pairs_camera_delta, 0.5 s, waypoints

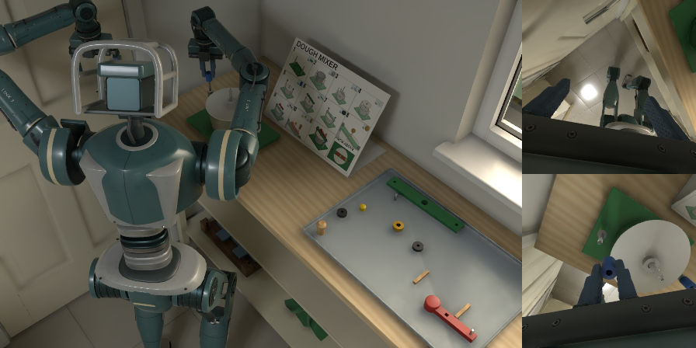R -176 -339 1944, 1 69 72, 99 7 -9, 20. L -477 -303 1704, 1 69 73, 99 9 -9, 110. Base. Camera 2203, -1 -69 -73

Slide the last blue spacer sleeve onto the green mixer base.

R: position x=+0 y=+0 z=+0 rotation rx=-0.1 ry=+0.0 rz=+0.0 grip=-20 | L: position x=+0 y=+0 z=+0 rotation rx=-0.1 ry=+0.0 rz=+0.0 | base forward=+31 left=-15 turn_left=+2.0
